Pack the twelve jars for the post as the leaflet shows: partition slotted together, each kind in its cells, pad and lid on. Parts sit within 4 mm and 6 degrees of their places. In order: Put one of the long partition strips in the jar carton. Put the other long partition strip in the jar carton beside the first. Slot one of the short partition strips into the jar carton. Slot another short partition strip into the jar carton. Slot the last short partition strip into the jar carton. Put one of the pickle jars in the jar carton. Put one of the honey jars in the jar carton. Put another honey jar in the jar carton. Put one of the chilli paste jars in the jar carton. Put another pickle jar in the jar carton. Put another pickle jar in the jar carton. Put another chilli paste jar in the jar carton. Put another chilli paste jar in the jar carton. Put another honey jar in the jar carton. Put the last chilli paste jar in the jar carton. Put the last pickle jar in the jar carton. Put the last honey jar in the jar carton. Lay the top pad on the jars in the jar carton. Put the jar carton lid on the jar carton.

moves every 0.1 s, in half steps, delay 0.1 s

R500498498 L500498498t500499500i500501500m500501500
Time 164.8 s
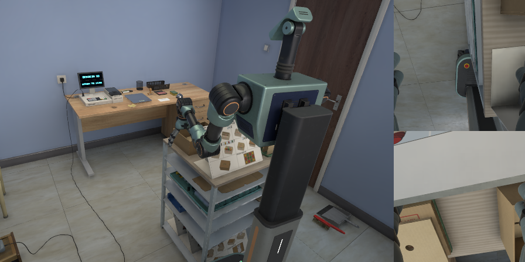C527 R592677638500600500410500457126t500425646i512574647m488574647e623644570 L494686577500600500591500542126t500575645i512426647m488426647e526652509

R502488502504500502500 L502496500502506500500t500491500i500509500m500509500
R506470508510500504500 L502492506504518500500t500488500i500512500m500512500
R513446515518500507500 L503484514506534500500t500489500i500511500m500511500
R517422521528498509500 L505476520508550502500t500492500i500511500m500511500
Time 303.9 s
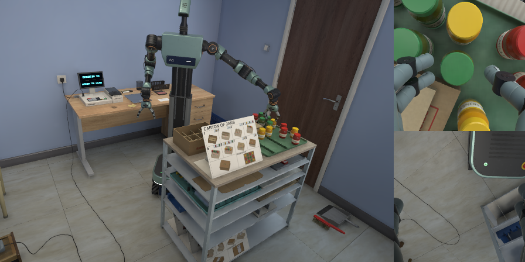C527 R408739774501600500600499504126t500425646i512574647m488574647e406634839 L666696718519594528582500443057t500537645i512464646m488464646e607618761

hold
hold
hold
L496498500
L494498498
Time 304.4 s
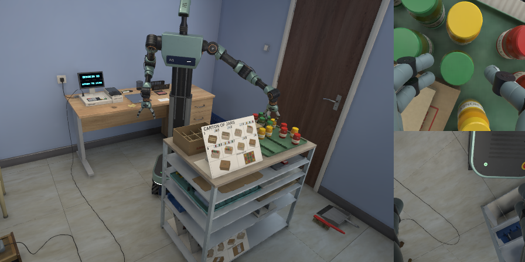C527 R408739774501600500600499504126t500425646i512574647m488574647e406634839 L666696718520594528582500443057t500537645i512464646m488464646e607618761

L496496500
hold
hold
hold
L498516502t500498500i500501500m500501500
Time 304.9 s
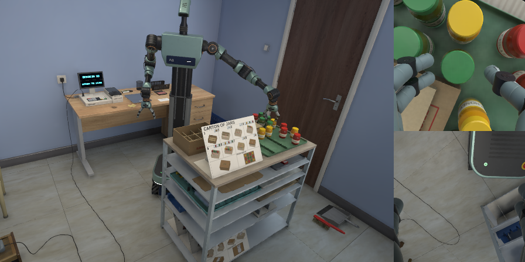C527 R408739774501600500600499504126t500425646i512574647m488574647e406634839 L665696717520594528582500443057t500537645i512464646m488464646e607618761

L498534502t500493500i500505500m500505500
L496536502t500498500i500502500m500501500
L498528500t500491498i500507499m500507499
L498514500t500497500i500503500m500503500
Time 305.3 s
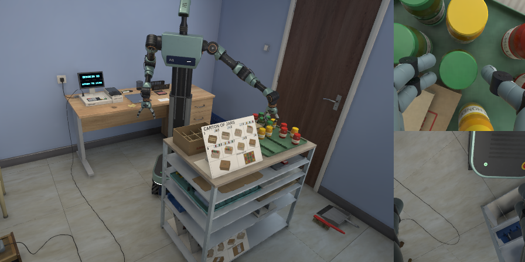C527 R408739774501600500600499504126t500425646i512574647m488574647e406634839 L665702718519594528582500443050t500533645i512466646m488466646e604622757

Lt500496501i500504501m500504501
Lt500502501i500504501m500504501
Li500505500
Lt500499500i500501500m500501500
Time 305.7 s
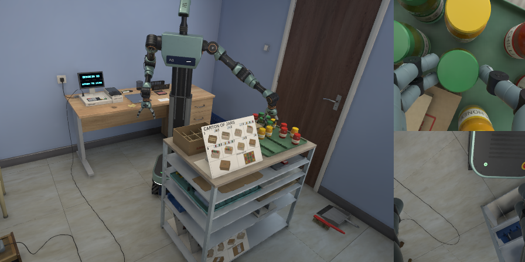C527 R408739774501600500600499504126t500425646i512574647m488574647e406634839 L665704718519594528582500443043t500531646i512470647m488470647e603623757

Lt500487497i500509498m500508498
Lt500476492i500516495m500516495
L498494502t500472489i500522493m500521493
L498482502t500475490i500521493m500520494
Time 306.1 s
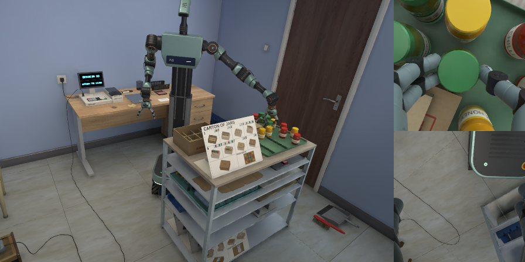C527 R408739774501600500600499504126t500425646i512574647m488574647e406634839 L665704718519594528582500443039t500528645i512472646m488472646e603622757

L498462502t500475491
L498434500t500476492i500520494
L496412500500498500500t500477492m500519495
L486404497498496500500
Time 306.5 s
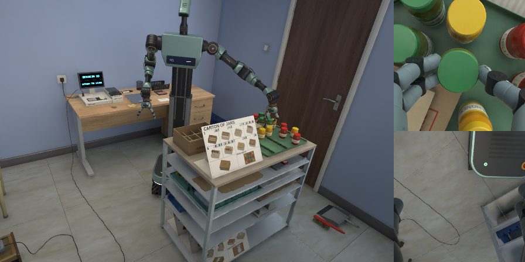C527 R408739774501600500600499504126t500425646i512574647m488574647e406634839 L665694717520594528582500443038t500528645i512472646m488472646e609615763

L470404489496492498500i500519494
L439426474492480498500
L412448456488466498500t500478493m500518495
L398472446484454497500
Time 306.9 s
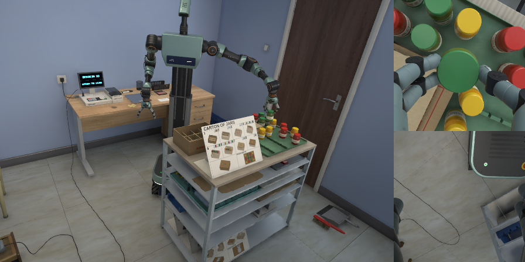C527 R409739774501600500600499504126t500425646i512574647m488574647e406634839 L656677713519595526588495453039t500528645i512472646m488472646e615599768

L396488440482446499500i500518495
L395496436482440501500
L395496434482434503500
L399496434484432507500t500478493
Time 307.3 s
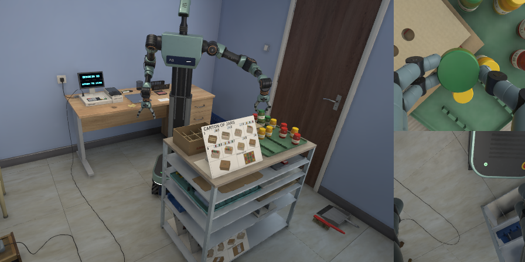C527 R408739774501600500600499504126t500425646i512574647m488574647e406634839 L634675699510597520599491493039t500528645i512472646m488472646e611610765

L399496432484432509500
L401496432484432509500
L399496432486432511500
L401496436488436512500
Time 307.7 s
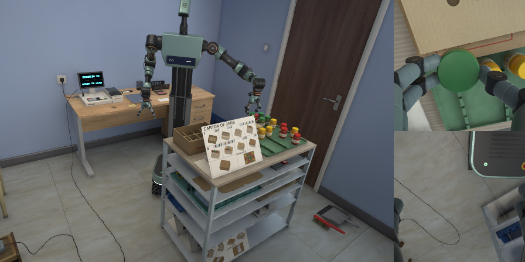C527 R408739774501600500600499504126t500425646i512574647m488574647e406634839 L612675684496599509590500544039t500528645i512472646m488472646e603623756

L399496434488438512500
L399496436490444512500
L396496438491450514500
L394498442496460512500t500479493i500517495m500517495
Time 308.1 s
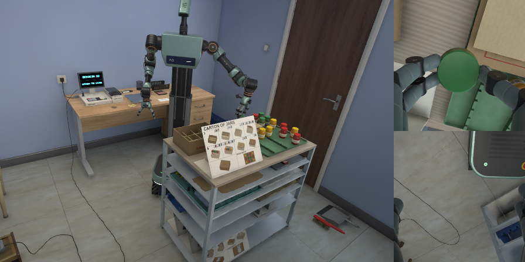C527 R408739774501600500600499504126t500425646i512574647m488574647e406634839 L589675669485599497561511578039t500528645i512472646m488472646e591634747

L392496446500470510500
L388496449502482506500
L388496453504494504500
L383496461508500504500
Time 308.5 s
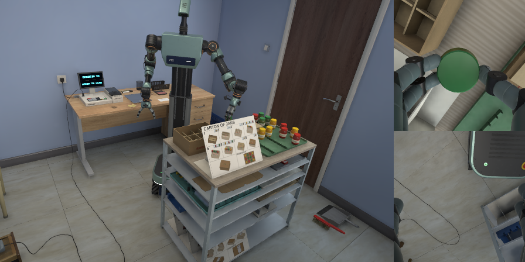C527 R408739774501600500600499504126t500425646i512574647m488574647e406634839 L565675657480598494544514589039t500528645i512472646m488472646e571641734

L381496467510500504500
L381496475510500506500
L379496483510500506500
L378496491512500506500
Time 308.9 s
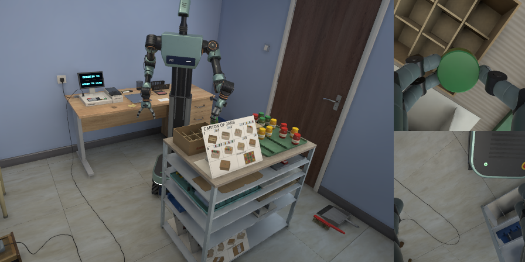C527 R408739774501600500600499504126t500425646i512574647m488574647e406634839 L539675650476597502543509590039t500528645i512472646m488472646e549641724

L380496497512500506500
L384496499512500506500
L396496504512500506500
L420496505508500506500
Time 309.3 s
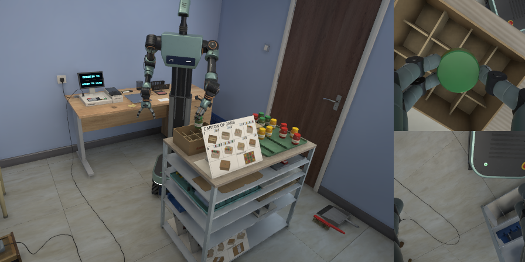C527 R408739774501600500600499504126t500425646i512574647m488574647e406634839 L513675649472595511543502590039t500528645i512472646m488472646e532637719

L448496504506500504500
L478496503
hold
hold
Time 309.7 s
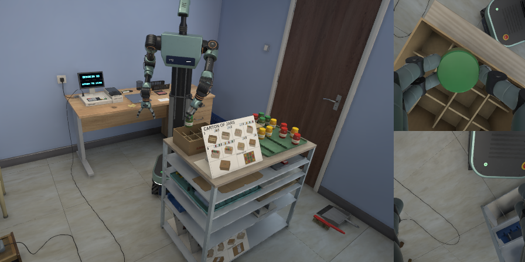C527 R408739774501600500600499504126t500425646i512574647m488574647e406634839 L503675649470594515543499590039t500528645i512472646m488472646e528636718

hold
hold
hold
L502496504
L504496504
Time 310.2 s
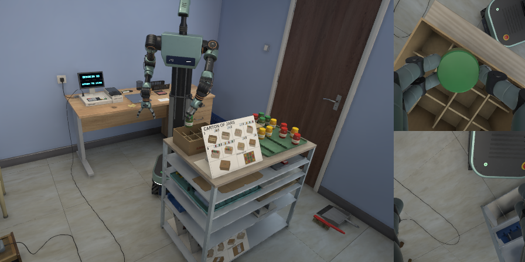C527 R408739774501600500600499504126t500425646i512574647m488574647e406634839 L504675649469594515543500590039t500528645i512472646m488472646e528636718

hold
hold
hold
L500508502
L500522504498502498500
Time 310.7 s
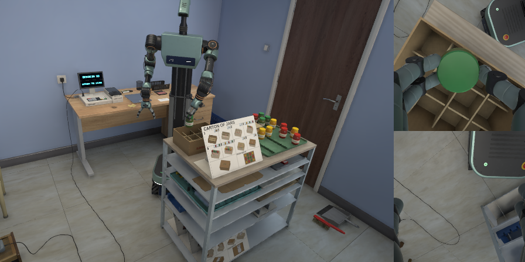C527 R408739774501600500600499504126t500425646i512574647m488574647e406634839 L504675649469594515543500590039t500528645i512472646m488472646e529636718

L502538504
L502552502
L502560502
L502564502
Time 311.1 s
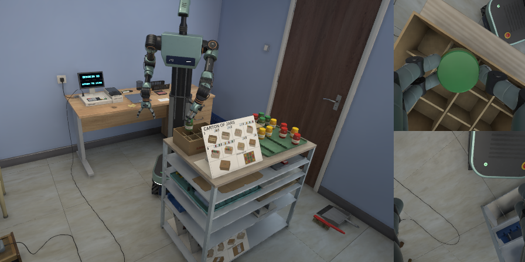C527 R408739774501600500600499504126t500425646i512574647m488574647e406634839 L504685649470594515544500590039t500528645i512472646m488472646e529638720

L502562502
L502556502
L500542504
L500526502t500484495i500513497m500513497
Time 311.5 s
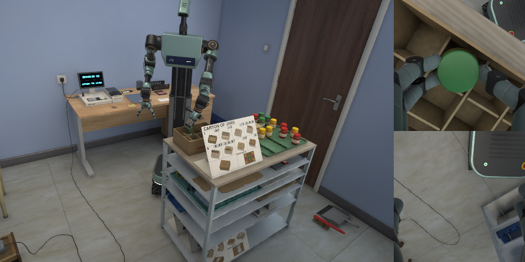C527 R408739774501600500600499504126t500425646i512574647m488574647e406634839 L504699650470594515544499590039t500528645i512472646m488472646e529638720

L500512502t500494499i500505499m500504499
Lt500501500i500499500m500499500
Lt500502500i500498500m500498500
Lt500503500i500497500m500497500
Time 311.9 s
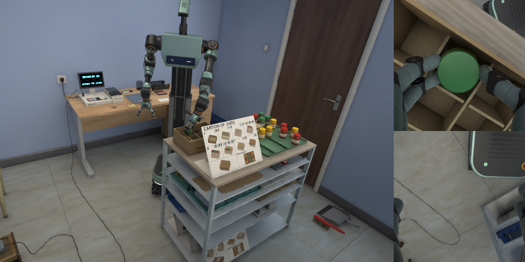C527 R408739774501600500600499504126t500425646i512574647m488574647e406634839 L504702650470594515544500590042t500530645i512471647m488471646e529638720

hold
hold
Lt500501500
Lt500501500
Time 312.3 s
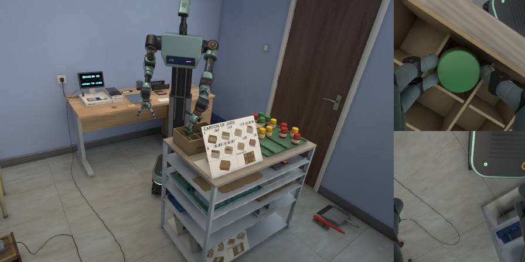C527 R408739774501600500600499504126t500425646i512574647m488574647e406634839 L504702650470594515544500590047t500532645i512469647m488469646e529638720

hold
hold
L502482502
L502462502t500505500i500495500m500496500
L502444502500498500500m500495500
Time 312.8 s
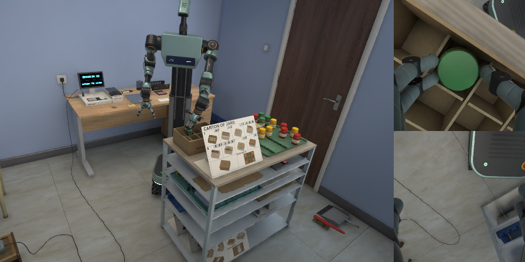C527 R408739774501600500600499504126t500425646i512574647m488574647e406634839 L504698649470594514544500590049t500533645i512468647m488468646e529638720

L510436504500496498500
L535446513500486498500
L565464523500474498500
L595482530500460496500
